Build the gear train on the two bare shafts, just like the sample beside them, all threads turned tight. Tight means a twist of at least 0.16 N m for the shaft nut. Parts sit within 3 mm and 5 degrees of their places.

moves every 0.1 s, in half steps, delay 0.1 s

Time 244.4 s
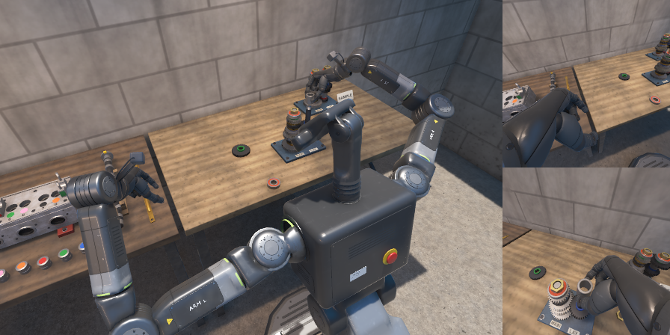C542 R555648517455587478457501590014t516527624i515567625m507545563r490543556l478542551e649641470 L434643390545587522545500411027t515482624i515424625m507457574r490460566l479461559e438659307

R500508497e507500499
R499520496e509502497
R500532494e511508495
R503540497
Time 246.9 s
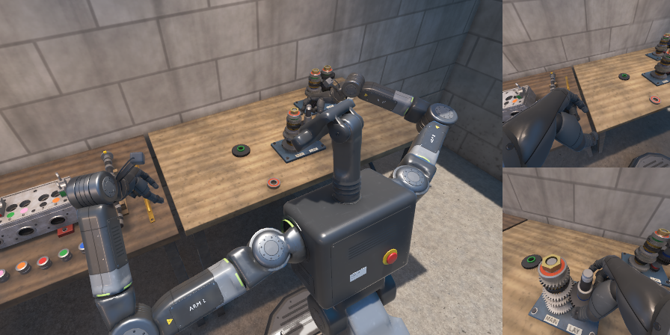C542 R554671517455587478457500590059t515497624i515597626m507544573r490540563l479539557e654649468 L434643390545587522545500411027t515482624i515424625m507457574r490460566l479461559e438660307

Ri500505499m500500501r500500502
Rr500500502
Rr500500502
hold
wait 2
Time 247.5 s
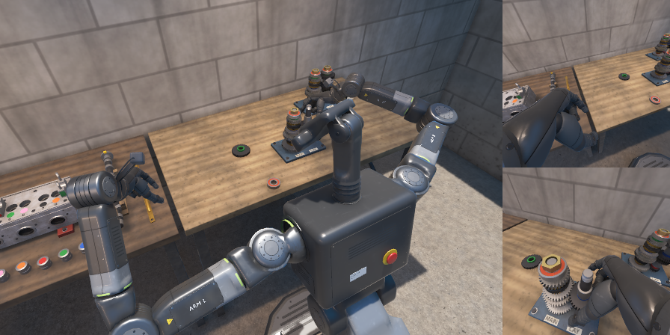C542 R554671517455587478457500590067t515491624i515602625m507544574r490540566l478539560e654649468 L434643390545587522545500411027t515482624i515424625m507457574r490460566l479461559e438660307

hold
R506496503
R522482520
R534468542500504500500
R520464570501510501500e478484512
R487472587500514500500e446478530
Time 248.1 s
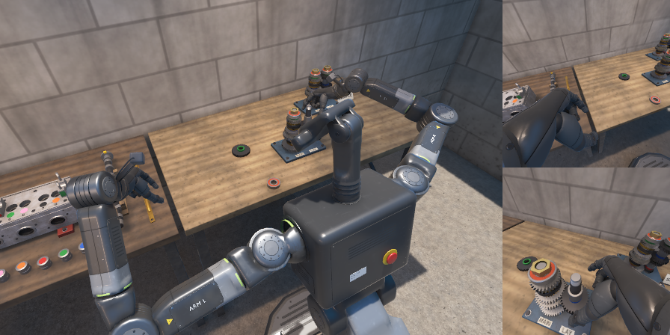C542 R559667524454587479459500591067t515491624i515602625m507544574r490540566l478539560e654647469 L434643390545587522545500411027t515482624i515424625m507457574r490460566l479461559e438660307

R448484588500518500500e423478541
R423492576500520500500e410480542
R403502551500520500500e406482537
R392500526503520500500e407480530
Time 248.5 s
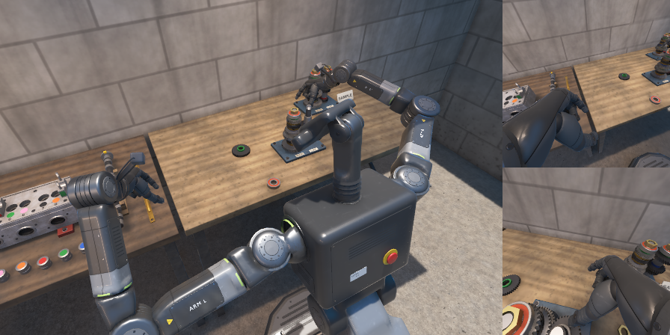C542 R546665540452586484470501595067t515491624i515602625m507544574r490540566l478539560e637643477 L434643391545587522545500411027t515482624i515424625m507457574r490460566l479461559e438660307

R387504497503518500500e412480523
R387506478501518501500e415480518
R389512465501516501500e421484512
R394516455501516501500e422484508
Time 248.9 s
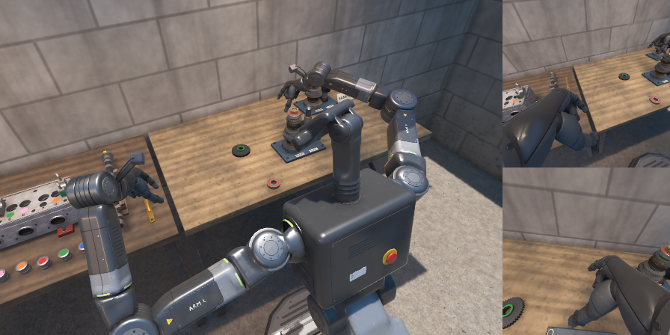C542 R524667538451587490481501598067t515491624i515602625m507544574r490540566l478539560e621640481 L434643390545587522545500411027t515482624i515424625m507457574r490460566l479461559e438659307

R399526447500516500500
R404532443500516500500
R410540437500516500500
R418548434500516500500
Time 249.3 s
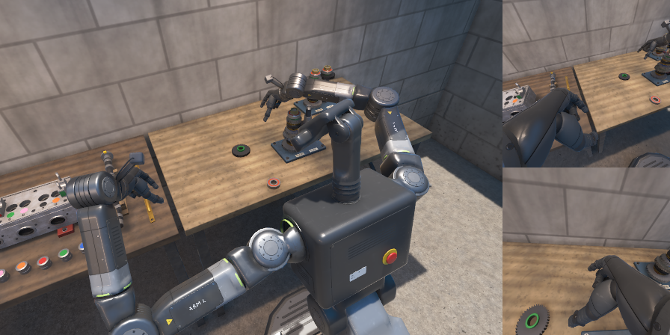C542 R505673528450587495492501600067t515491624i515602625m507544574r490540566l478539560e607638482 L434643390545586522545500411027t515482624i515424625m507457574r490460566l479461559e438659307

R425554430501516501500
R431560428501516501500
R437566431500516500500
R442570434500514500500
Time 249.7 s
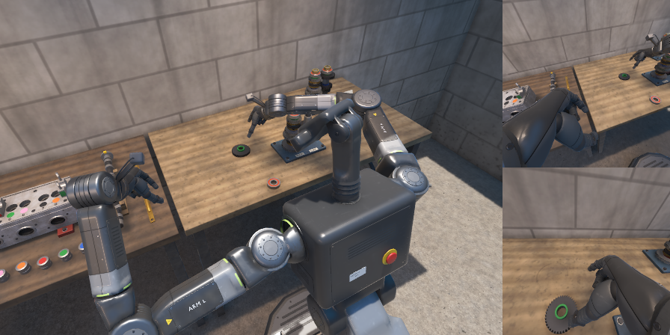C542 R490685515450587501502500600067t515491624i515602625m507544574r490540566l478539560e593641481 L434643390545587522545500411027t515482624i515424625m507457574r490460566l479461559e438659307

R457572450500510500500
R474562467499506501500
R489540486499504501500
R497516494
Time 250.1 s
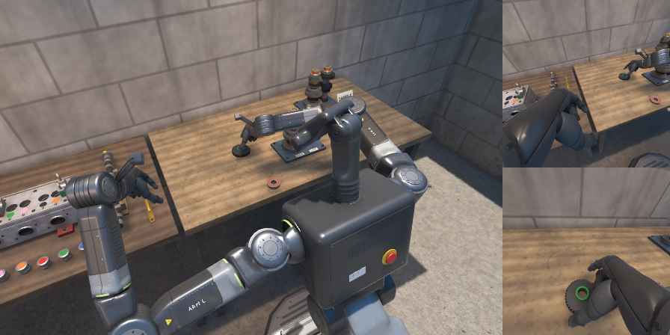C542 R483697508450587503508501600067t515491624i515602625m507544574r490540566l478539560e585646480 L434643390545586522545500411027t515482624i515424625m507457574r490460566l479461559e438659307

hold
hold
R503510500t500505501i500495501
R504524502t500507502i500493502
R504532502t500504500i500497500e494512500
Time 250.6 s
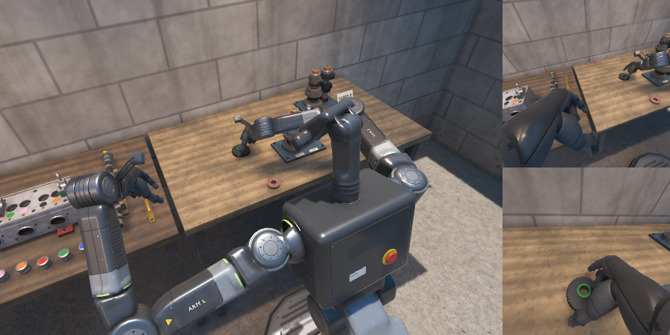C542 R483699508450587504508500600064t515493624i515600625m507544574r490540566l478539560e584647480 L434643390545586522545500411027t515482624i515424625m507457574r490460566l479461559e438659307

R503528500t500504501i500496501
R501516499t500509501i500491501m500500498r500500498l501500498
Rt500499500i500501500m500500501r500500501l501500500
Ri500504499r500500501
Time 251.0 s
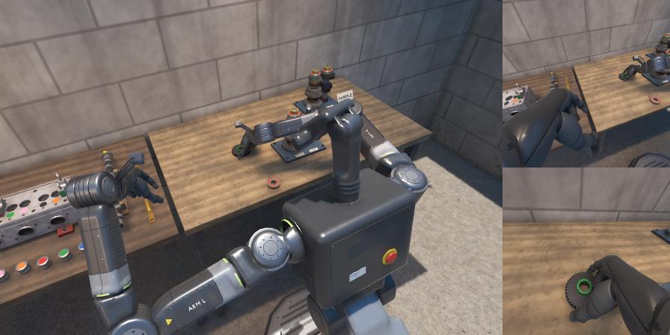C542 R483704508450587504508500600053t516501626i515593627m507544573r490540565l479539559e584649480 L434643390545586522545500411027t515482624i515424625m507457574r490460566l479461559e438659307

Rt499497500i500502500m500500501r500500501
Rt500498499i500502499
Rt500502499i500497499
Rt500501499
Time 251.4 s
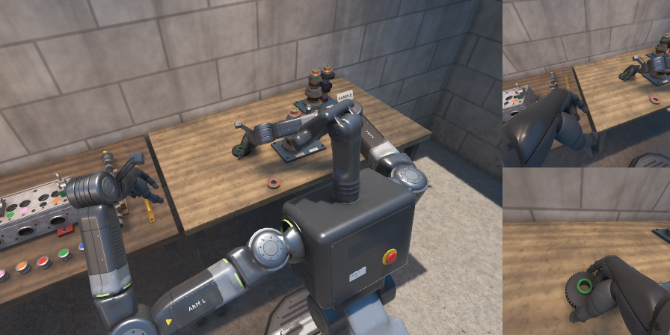C542 R483704508450587503508500600058t515497625i515596626m507544574r490540566l479539559e584649480 L434643390545586522545500411027t515482624i515424625m507457574r490460566l479461559e438659307

Rt500503500i500495500
Rt500505500i500494500
Ri500498500
Rt500504500
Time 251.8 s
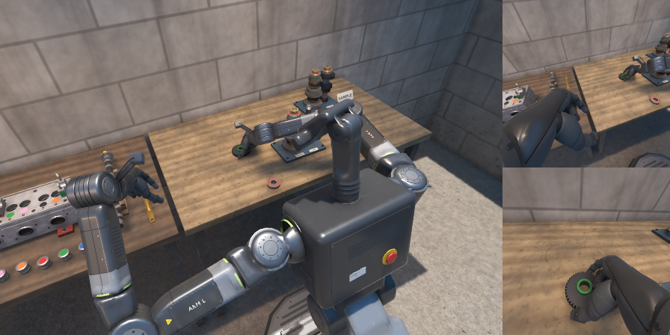C542 R483704508450587503508501600051t515502625i515592625m507544574r490540566l479539559e584649480 L434643390545586522545500411027t515482624i515424625m507457574r490460566l479461559e438659307

Rt500504500
Rt500505500i500491501
Rt500517500i501478500m500500498r500500498l500500498
Rt501529498i502467497m500500497r500500497
R504494499t502533497i503466496m500500497r500500497l500500497
R504488499t502534496m500500497r500500497
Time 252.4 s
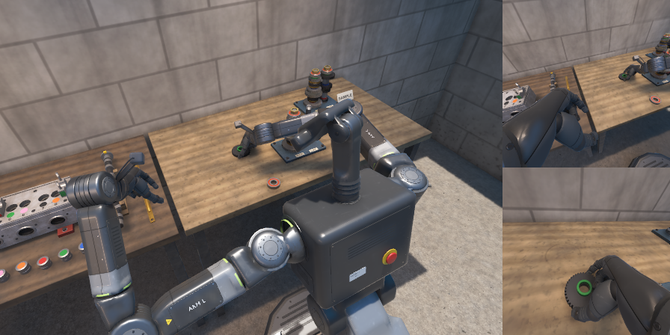C542 R483704508450587504508500600048t515504625i515589625m507544572r490540564l479539558e584649480 L434643390545586522545500411027t515482624i515424625m507457574r490460566l479461559e438659307

R507466502m500500497r500500497l501500498
R515432505m500500497r500500497l501501498
R531404512501498501500t504533496i502466495m500500497r500500497l501501498
R551392518500496500500m500500497l500500498
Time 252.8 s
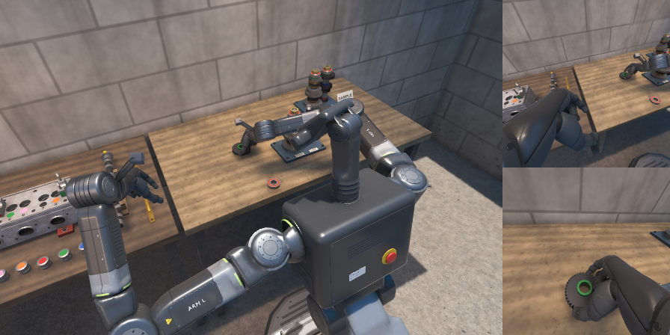C542 R485696509450587503508501600047t514505625i515589626m507544568r490540560l479540555e587644480 L434643391545586522545500411027t515482624i515424625m507457574r490460566l479461559e438659307

R566392526500494500500m500500497r500501497l500500498
R574394529500494500500
R580402532500492500500m500501498l500501498
R583406532500490500500
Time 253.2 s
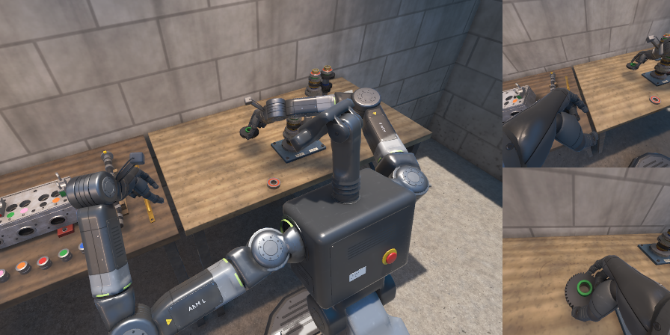C542 R497677514450587502504500600047t515504625i514589625m507544565r490541558l479540553e602635481 L434643390545586522545500411027t515482624i515424625m507457574r490460566l479461559e438659307

R586408532500486500500m500501498r500501499
R590412530500484500500
R594416529500480500500
R598422528500478500500r499501499l500501499
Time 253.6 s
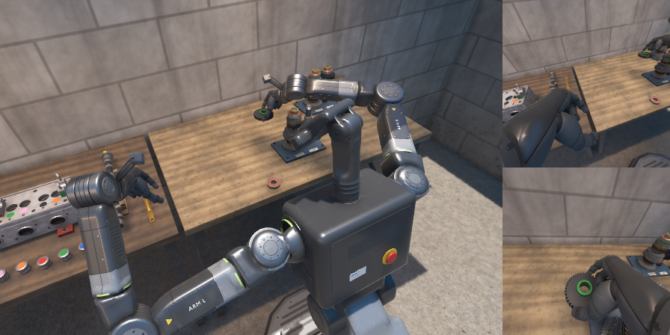C542 R513660519450587497495500600048t515504625i514589625m507545563r490541557l479541551e618632479 L434643390545586522545500411027t515482624i515424625m507457574r490460566l479461559e438659307

R604430522500474500500e581498483
R610442514500470500500e587508481
R617458501500468500500e595520475
R622478486500466500500e600532471
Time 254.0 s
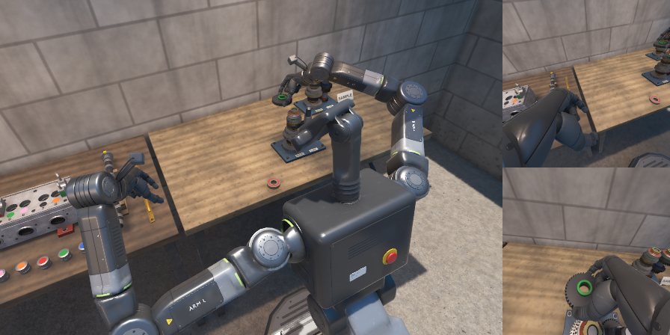C542 R533648522451587488477500597048t515504625i514589625m507545562r490542556l478542551e635633475 L434643390545586522545500411027t515482624i515424625m507457574r490460566l479461559e439659307

R612502476500468500500e591538471
R591514474500474500500e576536472
R560518482500482500500
R529512489
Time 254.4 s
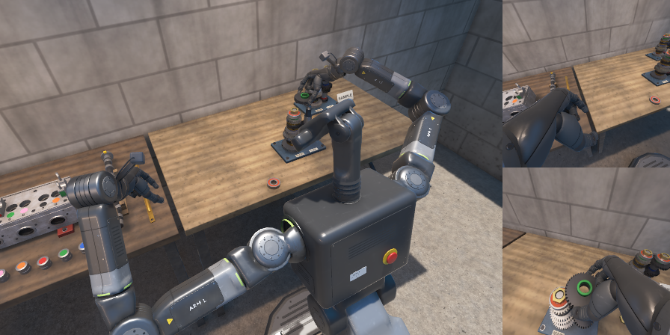C542 R553649518454586480459500591048t515504625i514589625m507545562r490542556l478542551e650640469 L434643390545587522545500411027t515482624i515424625m507457574r490460566l479461559e438659307

hold
R500496497
hold
hold
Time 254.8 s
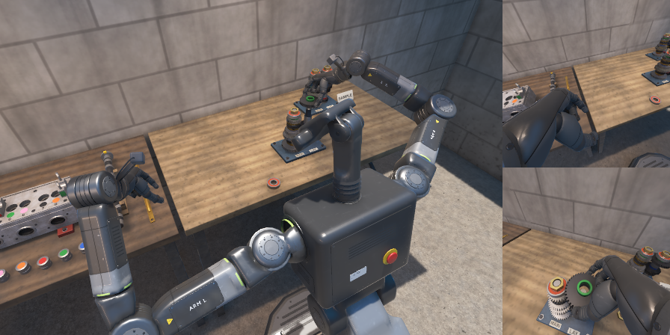C542 R555650517455587478457500590048t515504625i514589625m507545562r490542556l478542551e651640469 L434643391545587522545500411027t515482624i515424625m507457574r490460566l479461559e438659307

hold
R500506500
R499516501
R500524500
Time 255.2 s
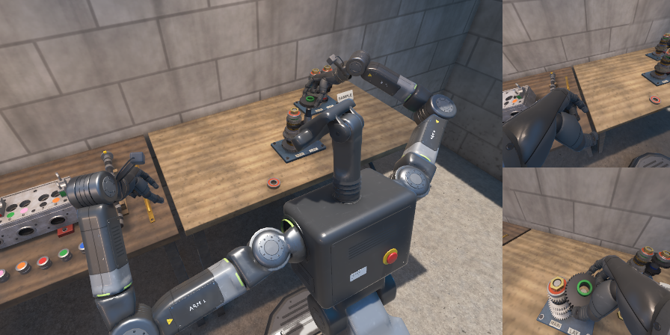C542 R555652517455587478457500590048t515504625i514589625m507545562r490542556l478542551e651641469 L434643390545587522545500411027t515482624i515424625m507457574r490460566l479461559e438659307

R501524499
R501532499
R501542499
R503546500
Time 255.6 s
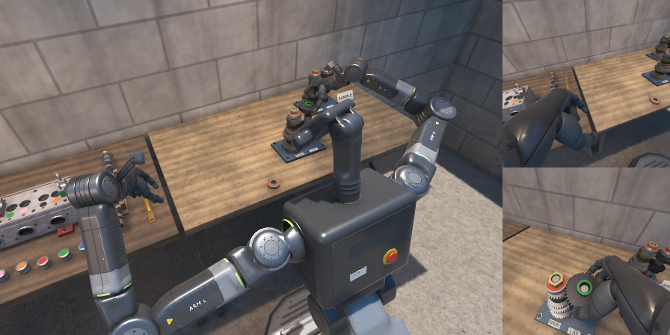C542 R554659517455587478457500590048t515504625i514589625m507545562r490542556l478542551e652644469 L434643390545587522545500411027t515482624i515424625m507457574r490460566l479461559e438659307

R504544499
R503526497
hold
R501498499
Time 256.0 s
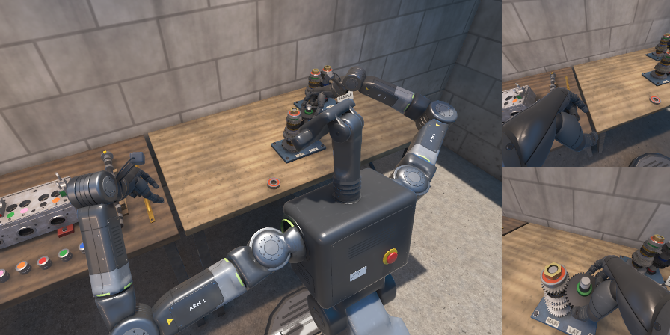C542 R555665517455586478457500590048t515504625i514589625m507545562r490542556l478542551e654646468 L434643390545587522545500411027t515482624i515424625m507457574r490460566l479461559e438659307

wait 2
R501500499t501517500i502483500
R501498499t499500500i500499500
Rt500499500i500501500
Rt500499500i500501500
Rt500499500i500502500
Rt500498500i500502500
Rt500492500i500508500m500499504r500500503l500498503
Rt500494500m500499506r500499503
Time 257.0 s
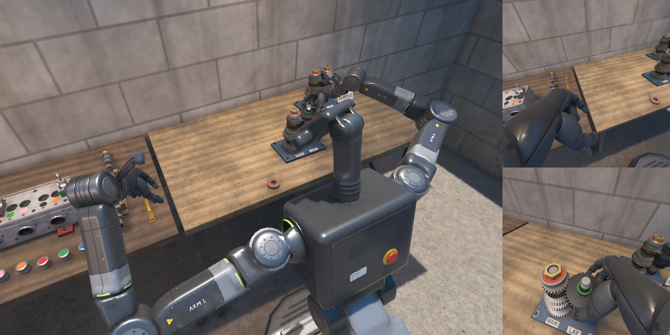C542 R554665517455587478457500590054t515500625i514593625m507545563r490542556l478542551e653646469 L434643390545587522545500411027t515482624i515424625m507457574r490460566l479461559e438659307

Ri501504500m500500506r500498507l501498506
Rm500500506l501500504
R513486505500498500500m500500505l501500502
R531462515m500499504r500500502l500500502
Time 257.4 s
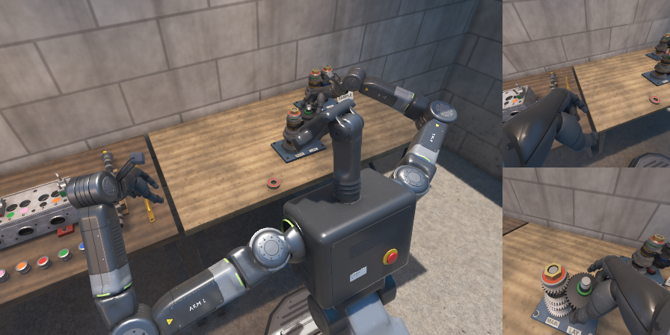C542 R554665517455587478457500590062t515495625i515599625m507544571r490540563l478540557e653646468 L434643390545587522545500411027t515482624i515424625m507457574r490460566l479461559e438659307

R522438512500496500500r500500502e493476501
R483424494500492500500m500500502r500500502l500500502
R440428469500488500500r500500502
R418442449500486500500l501500501
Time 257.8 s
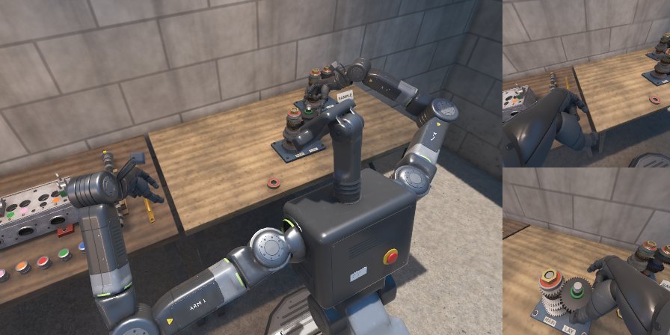C542 R555654518456586476453500588061t515495625i515599625m507543574r490540565l478540559e649641470 L434643390545587522545500411027t515482624i515424625m507457574r490460566l479461559e438660307

R417464433500488500500
R423484419500490500500e463474510
R433500409501492501500
R443516402501494501500
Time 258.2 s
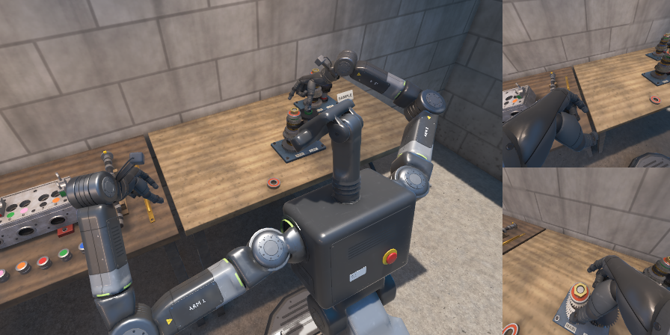C542 R539648505458587473447500585061t515495625i515599625m507544575r490540566l479540559e641636473 L434643390545587522545500411027t515482624i515424625m507457574r490460566l479461559e438660307

R450528401500494500500
R454540403500492500500
R458552410499490501500
R464564413499488501500e481506509
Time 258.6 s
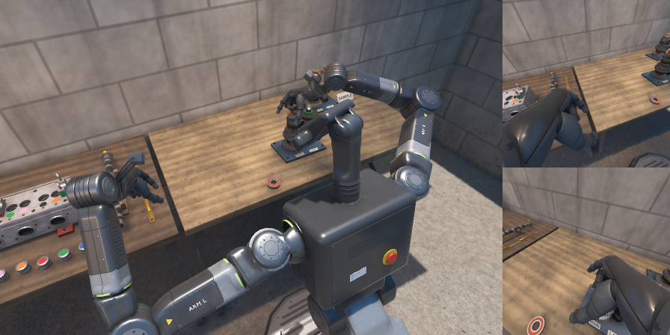C542 R528654487459587472443500582061t515495625i515599625m507544575r490540566l479540559e638636475 L434643390545586522545500411027t515482624i515424625m507457574r490460566l479461559e438660307

R469572419499486501500
R473580423500484500500
R478588430500484500500
R480592436500484500500
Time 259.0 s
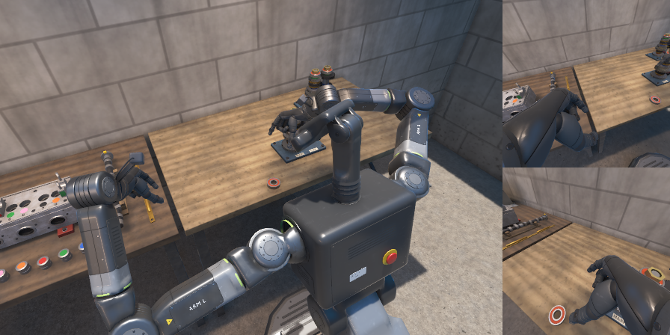C542 R521669471462587468435500576061t515495625i515599625m507544575r490540566l479540559e634639477 L434643390545586522545500411027t515482624i515424625m507457574r490460566l479461559e438660307

R484594440500484500500e476534515
R484598443500484500500e474540516
R488592453499486501500e477542514
R492582466499490501500
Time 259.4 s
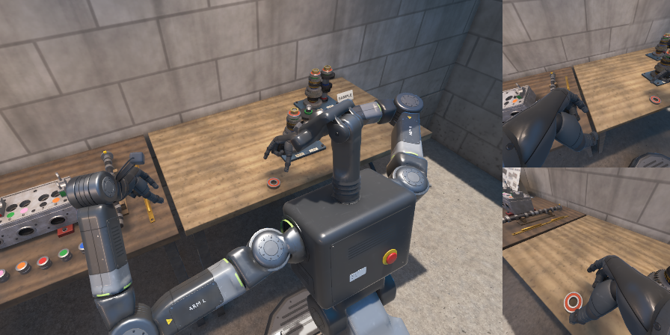C542 R517688460466587464428500569061t515495625i515599625m507544575r490540566l479540559e629647480 L434643390545587522545500411027t515482624i515424625m507457574r490460566l479461559e438660307

R496558482
R500530492
hold
hold
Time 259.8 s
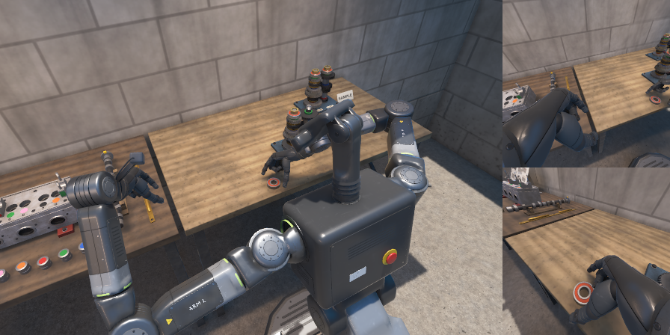C542 R516698457466586462426500567061t515495625i515599625m507544575r490540566l479540559e627652481 L434643390545587522545500411027t515482624i515424625m507457574r490460566l479461559e438660307

R503510500t500502500i500497500
R501522501t500508500i500492500
R501528501t500511500i500489500
R501522501t500510500i500491500
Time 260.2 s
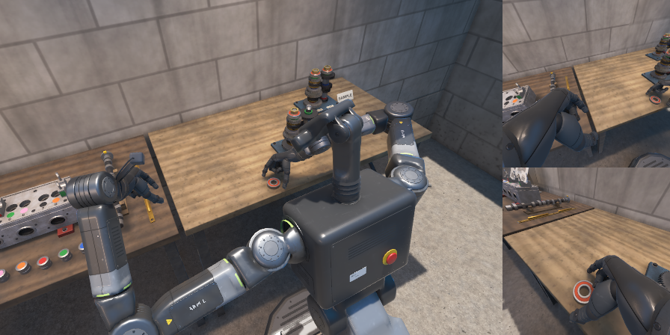C542 R516701457467586462426500567053t515500625i515593626m507544575r490540566l479540559e627654481 L434643390545586522545500411027t515482624i515424625m507457574r490460566l479461559e438660307

R503512500t500506500i500493500m500500499r500500499
Rt500499500i500499500r500501500
Rt500501500i500497500r500501500
Rt501513499i501487499m500500498r500500498l500500499
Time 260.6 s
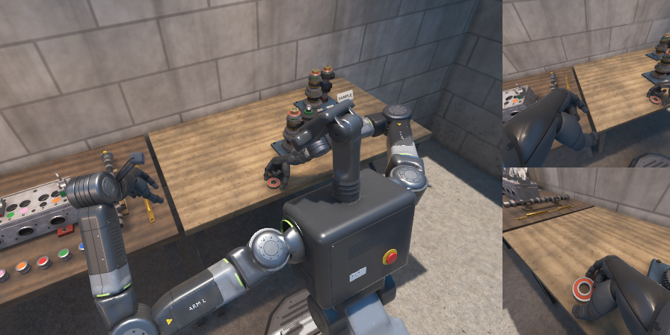C542 R516703457466586462426500567043t515506625i515585626m507544574r490541566l479540559e627655481 L434643390545586522545500411027t515482624i515424625m507457574r490460566l479461559e438660307

Rt500500499i500500499m500500501r500499500l500499500
Rt500502500i500499500r500500501
Rt500502500i500496500r500500501
Rt500513499i501484499m500500498r500501498l500501499
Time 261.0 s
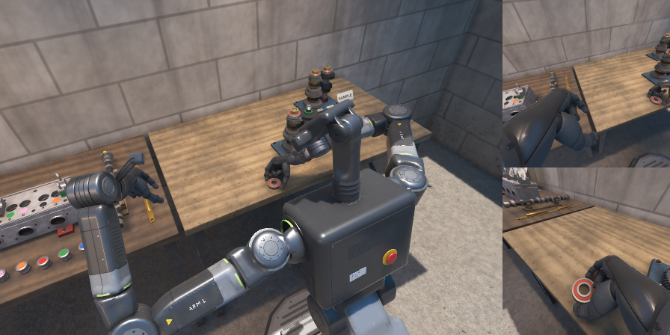C542 R516703457466586462426500567035t515512624i515579625m507544575r490540566l479539559e627655481 L434643390545586522545500411027t515482624i515424625m507457574r490460566l479461559e438660307

Rt500501500i500499500m499500500r500501500l500500501
Rt500504500i500497500
Rt501512499i501489499m500500498r500500499l501500499
Rt501521497i502480496r500500497
Rt501522496i502479495m500500497l501500497
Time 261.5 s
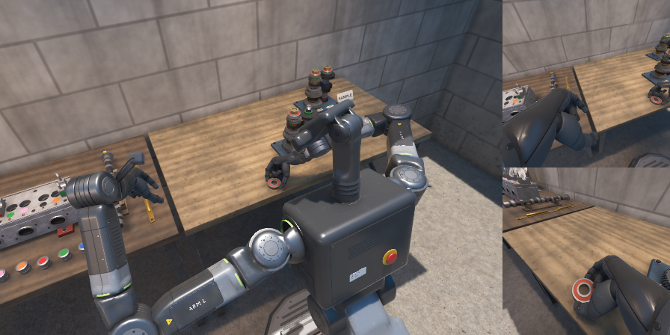C542 R516703457466586462426500567031t515515624i515576626m506544573r490541565l479539559e627655481 L434643390545586522545500411027t515482624i515424625m507457574r490460566l479461559e438660307

R503494500t501524495i502477494m500500497r500500497l501500497
R503488500i502478495m500500497r500500497
R506468503t502523496m500500497l500500498
R514440509501502501500m500500497r500500497l500500498
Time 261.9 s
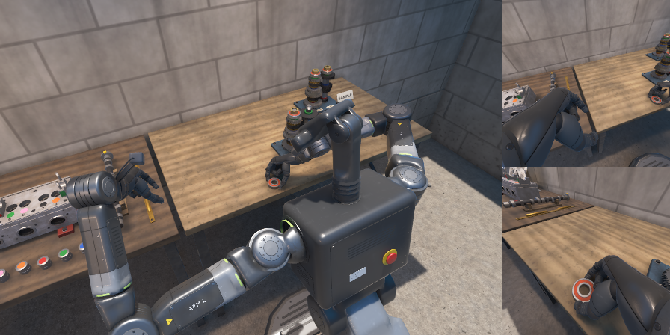C542 R516702457467586462426500567029t514516624i515575625m506544569r490541561l479539556e627654481 L434643390545586522545500411027t515482624i515424625m507457574r490460566l479461559e438660307

R526416522503508500500e534448487
R542406538501512499500m500500497r500501497l500501498e553448480
R555406552500516500500e564458472
R564412561500518500500m500500497r500501498l500501498e571468468
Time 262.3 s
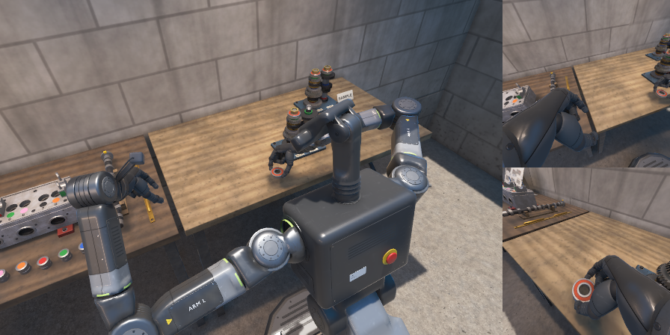C542 R522687462465587465430500571030t514515624i515575625m506544565r490541558l479540553e636645477 L434643390545586522545500411027t515482624i515424625m507457574r490460566l479461559e438659307

R565416562500518500500
R565418562500516500500
R565418565500514500500m500501499r499501499l500501499
R564420567500512500500
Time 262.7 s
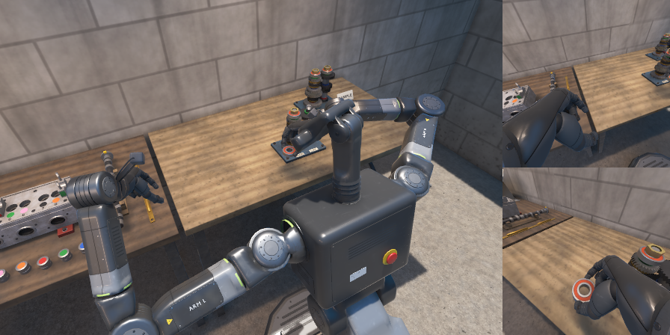C542 R534671474461587469438500579030t514515624i515575625m506544563r490542557l478541552e649642471 L434643390545586522545500411027t515482624i515424625m507457574r490460566l479461559e438660307

R561420569500510500500
R559420571500508500500
R558426578500510500500
R552436586500510500500e507486490
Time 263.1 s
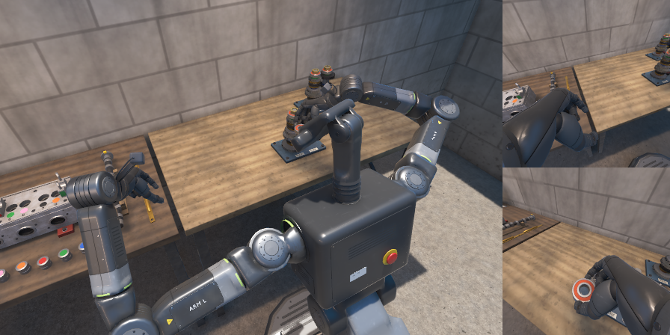C542 R546656488459587472444500583030t514515624i515575625m506545562r490542556l478541551e654641467 L434643390545586522545500411027t515482624i515424625m507457574r490460566l479461559e438660307

R543450597500514500500
R530468607500516500500
R522488604500516500500
R515506588501514499500
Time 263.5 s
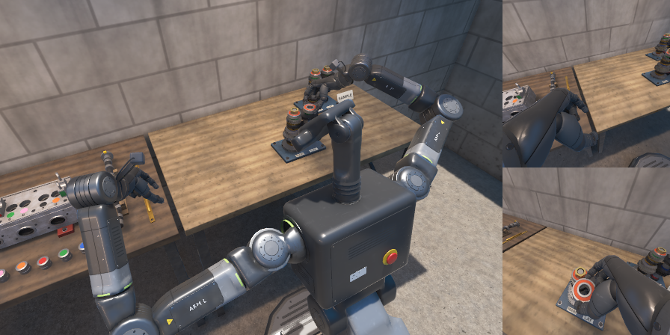C542 R553648507456586475451500587030t514515624i515575625m506545562r490542556l478541551e652639468 L434643390545587522545500411027t515482624i515424625m507457574r490460566l479461559e438660307

R510512560501510499500
R505508528
R503502506501502501500
R501498499
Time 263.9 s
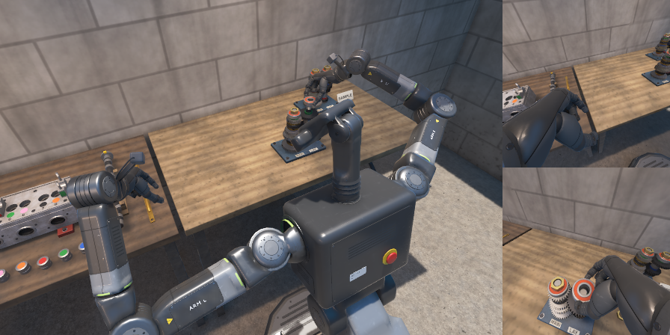C542 R555650517455587478456500590030t514515624i515575625m506545562r490542556l478541551e650640469 L434643391545587522545500411027t515482624i515424625m507457574r490460566l479461559e438660307

hold
hold
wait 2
R502498496
hold
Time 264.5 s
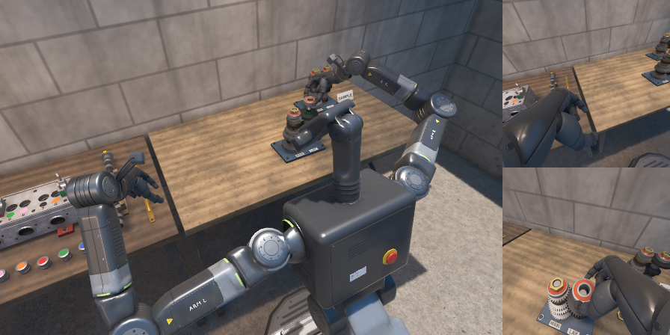C542 R555650517455587478456500590030t514515624i515575625m506545562r490542556l478541551e651640469 L434643390545587522545500411027t515482624i515424625m507457574r490460566l479461559e438660307

hold
R501496499
hold
R501498499
R499506501t504523496
R498516504
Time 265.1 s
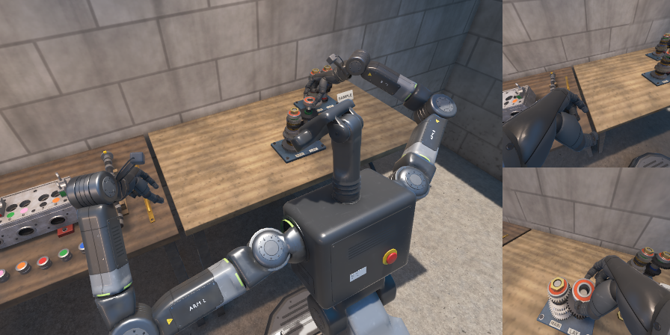C542 R555650517455587478456500590030t514515624i515575625m506545562r490542556l478541551e651640469 L434643390545587522545500411027t515482624i515424625m507457574r490460566l479461559e438660307

R498526504
R500530500
R501534499t501523495
R503534497
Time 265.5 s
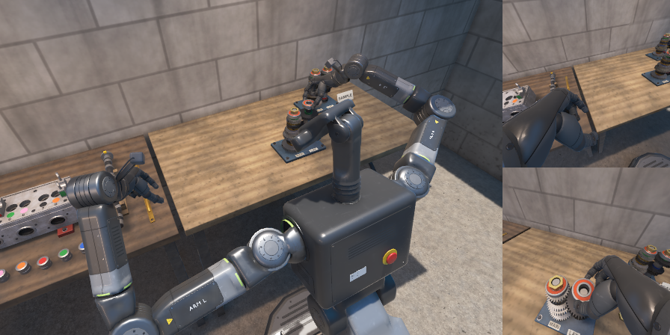C542 R554656518455587478456500590030t516515625i515575625m506545562r490542556l478541551e651642469 L434643390545587522545500411027t515482624i515424625m507457574r490460566l479461559e438660307

R504524499
R503510500
hold
hold
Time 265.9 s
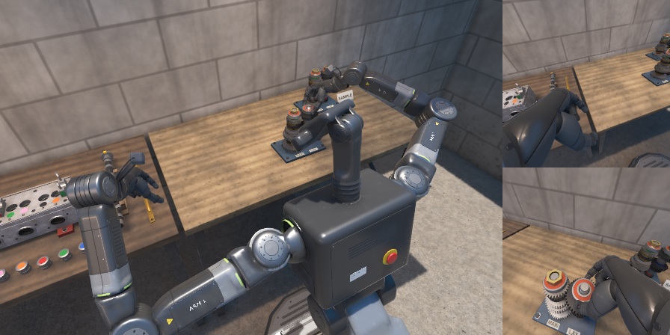C542 R554660518455587478456500590031t515514624i515576626m506545562r490542556l478541551e652644469 L434643390545587522545500411027t515482624i515424625m507457574r490460566l479461559e438660307

Rt500512498i501489498
Rt500501500i500500501
Rt500499500i500501500
R501498499t500499500i500502500
Rt500499500
Rt500498500i500502500
Rt500493500i500508500m500499504r500500503l500500502
Ri500508500m500499506r500499504l500499503
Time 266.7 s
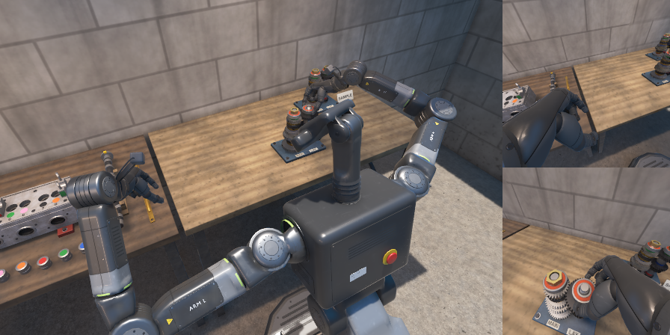C542 R554660518455587478456500590037t515510624i515580626m506544563r490542557l478541551e652644469 L434643390545587522545500411027t515482624i515424625m507457574r490460566l479461559e438660307

Rt500496500m500500506r501497504l501498506
Rm500500506r500499505
R517486503501500499500t500501500m500500506r500499505l500500503
R544468514502500496500r500500504l500500502e512488492
